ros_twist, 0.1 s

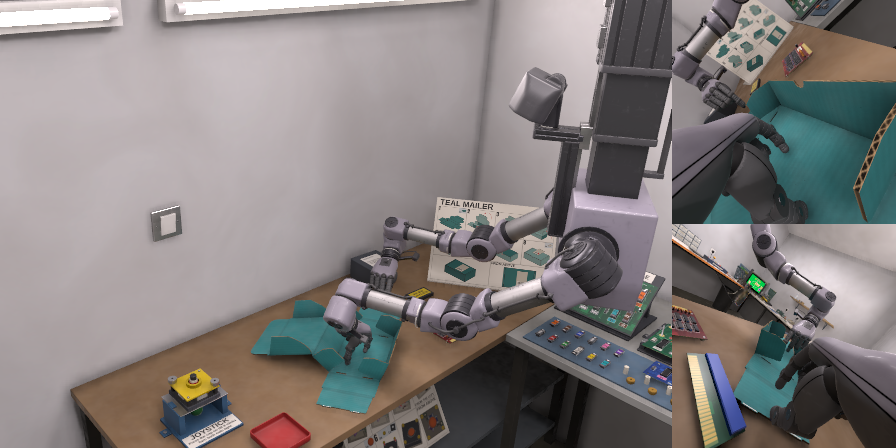R 566 -253 45, 0 41 -91, 2 91 41, 10, tips 14 29 124, 22 65 125, 5 43 74, -11 40 66, -27 37 59. L 592 29 18, 13 -6 -99, 32 95 -2, 42, tips 16 -7 124, 24 -85 125, 5 -44 66, -12 -42 58, -28 -40 53. Base. Camera 226 1565 1119, 25 -88 -40, -96 -28 2

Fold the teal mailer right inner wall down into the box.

right_twist: {linear: {x: -0.006, y: 0.002, z: -0.010}, angular: {x: 0.00, y: 0.00, z: 0.00}}
right_gripper: {position: 0.010}
right_thumb: {thumb_x: 0.000, thumb_y: 0.000, thumb_z: 0.000}
right_index: {index_x: 0.000, index_y: 0.000, index_z: 0.000}
right_middle: {middle_x: 0.000, middle_y: 0.000, middle_z: 0.000}
right_ring: {ring_x: 0.000, ring_y: 0.000, ring_z: 0.000}
right_little: {little_x: 0.000, little_y: 0.000, little_z: 0.000}
left_twist: {linear: {x: 0.000, y: 0.000, z: 0.000}, angular: {x: 0.00, y: 0.00, z: 0.00}}
left_gripper: {position: 0.027}
left_thumb: {thumb_x: -0.010, thumb_y: 0.009, thumb_z: 0.000}
left_index: {index_x: 0.000, index_y: 0.000, index_z: 0.000}
left_middle: {middle_x: 0.000, middle_y: 0.000, middle_z: 0.000}
left_ring: {ring_x: -0.001, ring_y: 0.005, ring_z: 0.017}
left_little: {little_x: -0.003, little_y: 0.007, little_z: 0.012}
cmd_vel: {linear: {x: 0.000, y: 0.000}, angular: {z: 0.00}}
